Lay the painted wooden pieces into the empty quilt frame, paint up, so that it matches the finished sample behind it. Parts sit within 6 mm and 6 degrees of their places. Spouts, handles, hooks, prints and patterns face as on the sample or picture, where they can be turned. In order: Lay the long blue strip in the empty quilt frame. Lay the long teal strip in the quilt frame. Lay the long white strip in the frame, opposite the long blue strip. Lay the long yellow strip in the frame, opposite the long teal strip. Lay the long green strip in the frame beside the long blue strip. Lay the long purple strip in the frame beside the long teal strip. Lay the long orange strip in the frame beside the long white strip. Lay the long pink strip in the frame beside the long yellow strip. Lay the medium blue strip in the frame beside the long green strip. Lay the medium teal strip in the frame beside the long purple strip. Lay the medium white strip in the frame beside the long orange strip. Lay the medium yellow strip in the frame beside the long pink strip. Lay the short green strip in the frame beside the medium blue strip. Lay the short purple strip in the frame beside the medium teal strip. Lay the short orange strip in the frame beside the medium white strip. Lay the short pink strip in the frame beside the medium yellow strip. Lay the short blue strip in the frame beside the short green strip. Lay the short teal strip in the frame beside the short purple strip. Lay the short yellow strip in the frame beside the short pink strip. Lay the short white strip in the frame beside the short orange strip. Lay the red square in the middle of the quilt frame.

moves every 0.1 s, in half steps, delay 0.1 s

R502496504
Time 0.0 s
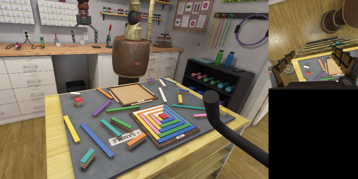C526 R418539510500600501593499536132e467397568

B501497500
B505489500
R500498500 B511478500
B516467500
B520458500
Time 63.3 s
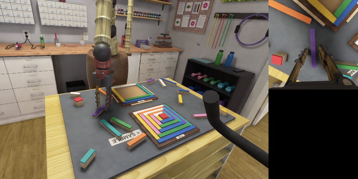C526 R470601410500600501594500465041e461449476

hold
hold
R500498503
hold
R500498503500500500494
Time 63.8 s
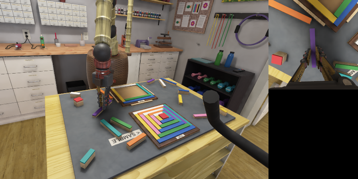C526 R470601410500600501594500465018e461449476

hold
R500496503
R502486504
R504472507500498500500
R515450519500492500500
R528436537500486500500
R549442559500478500500
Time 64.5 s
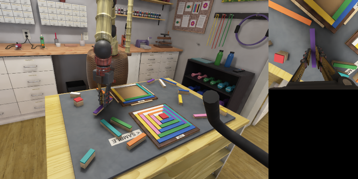C526 R471596412500600501595500468018e461445479

R563462579500470500500
R578482592500464500500
R585492599503462500500
R587498603503460500500
R585498605503460500500
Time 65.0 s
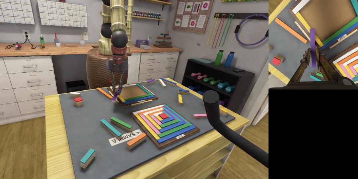C526 R488587432499600500600501495018e469435494

R585500605503458497500
R585500605503458497500
R584506604503460497500
R579514599503462500500
R568522586501468499500
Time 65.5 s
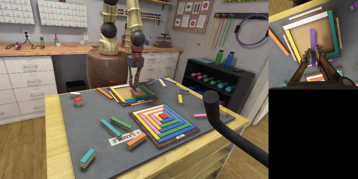C526 R511588459499600500595501531018e480430508

R554524568503474497500
R534518546503482497500
R519510526501490499500
R506504511501496499500
hold
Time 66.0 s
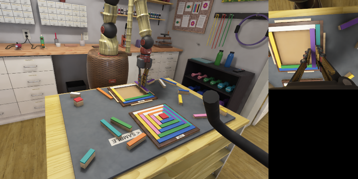C526 R523593475499600501586501550018e489432513

hold
hold
R499496501
hold
hold
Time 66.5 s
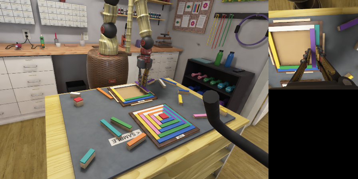C526 R524594475499600501586500551018e489433513

R497496500
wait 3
R497506500
R499514499
R498512496
R501504493
R500504497499500499500
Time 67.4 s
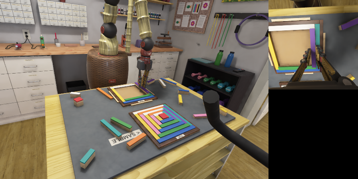C526 R524596475499600501586500551018e490434511

R499508501
R500510506
R502510507
R502506507
R499502504
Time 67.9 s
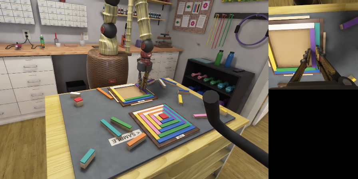C526 R525599475499600501586500551018e492436510

hold
hold
R499496501500500500512
hold
hold
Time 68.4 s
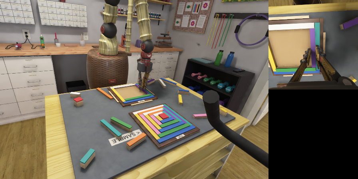C526 R525599475499600500586501551018e492436510

hold
R499494501
R497492503
R496488502
R492484500500498497500
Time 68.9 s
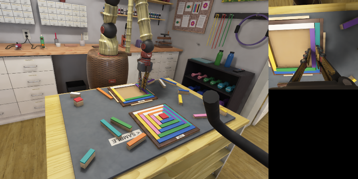C526 R525599475499600500586501551018e492436510

R477476495
R459470486500496500500
R433472475500492500500
R411480466500490500500
R391490461500490500500
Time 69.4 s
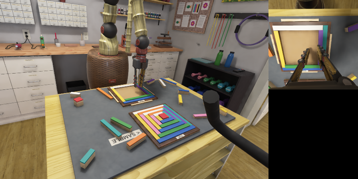C526 R514593471500600500584500555030e485432511

R381496457500488500500
R377498456499486501500
R377500456500486503500e447500466
R380502456499486504500e448504462
R384508457497488503500
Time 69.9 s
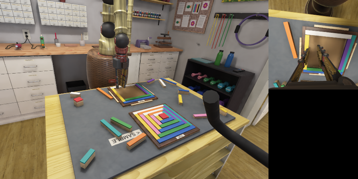C526 R484593459501600501577498564030e469430506

R398512465499490501500
R420514474500492503500
R449508482499494504500
R470506491
R489500498499498501500
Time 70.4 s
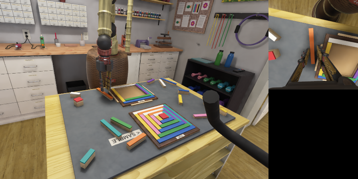C526 R464596451501600501572499569030e458432498

R496498502
hold
hold
hold
hold
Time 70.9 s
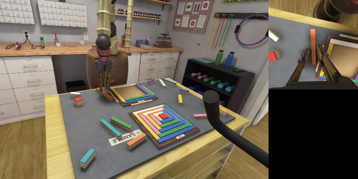C526 R463596451500600500571500570030e457433498

R500498500
hold
R501498501
R500498503
hold
hold
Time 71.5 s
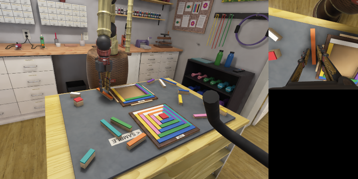C526 R463596451500600500571500570030e457433498

R499510501
R499522504
R499522504
R499512501
hold
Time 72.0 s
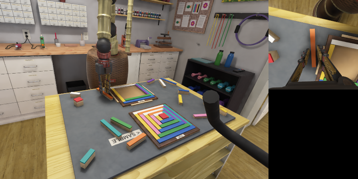C526 R463600451500600501571499570030e457435495

hold
hold
hold
R500498500500500500483
hold
hold
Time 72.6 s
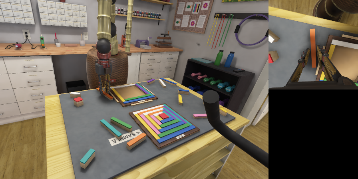C526 R463601451500600500571500570030e457436495

hold
hold
hold
hold
hold
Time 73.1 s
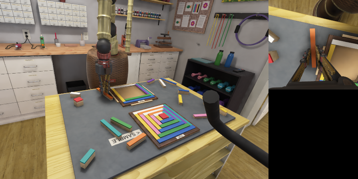C526 R463601451500600500571500570018e457436495

hold
R500496503500500500494
hold
R500486503
R502472504500498500500
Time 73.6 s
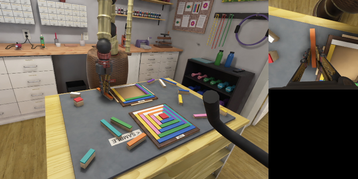C526 R463601451500600501571499570018e458436495

R507452510500490500500
R515438517500480500500
R526444525500468500500
R535462533501458501500
R544482538501448501500
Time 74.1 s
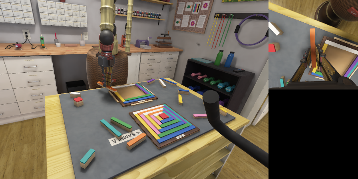C526 R467589455500600500558500582018e458428505

R548494542501440499500
R551498545501438499500
R550498547501438499500
R550498547501436499500
R550500547501438499500
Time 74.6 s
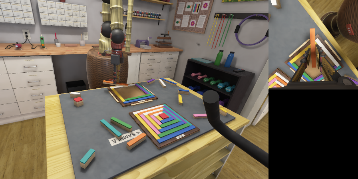C526 R480587466499600500507500600018e464425512

R548506545501440499500
R544514541500442497500
R538522536500450497500
R529522527501462499500
R519516518500476500500
